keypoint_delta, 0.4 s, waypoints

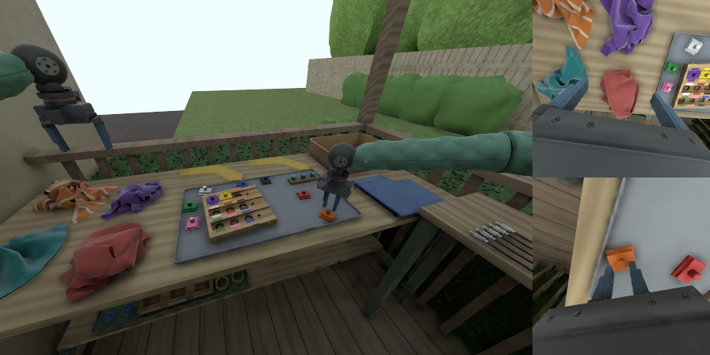R 246 455 524, 0 100 0, -79 0 62, 27. L -552 207 514, 0 100 0, 99 0 16, 110. Camera 1315, 0 53 85, 100 0 0

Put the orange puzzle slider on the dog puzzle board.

R499524500498500501498499501 L500500500500500500500500500
